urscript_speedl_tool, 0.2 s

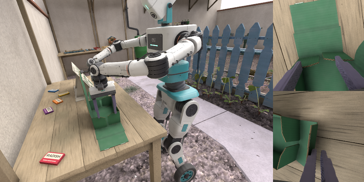R -344 441 999, 17 88 -43, -33 47 82, 11. L -201 417 664, 0 100 1, -93 0 -36, 83. Base. Camera 510, -3 40 91, 100 8 0

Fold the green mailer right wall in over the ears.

speedl(in_tool([0.000, -0.102, -0.053, -0.07, 0.02, -0.01]), a=5) # right
rq_move(154) # right
speedl(in_tool([0.000, 0.000, 0.000, 0.00, 0.00, 0.00]), a=5) # left
rq_move(86) # left
set_base([0.000, 0.000, 0.00])
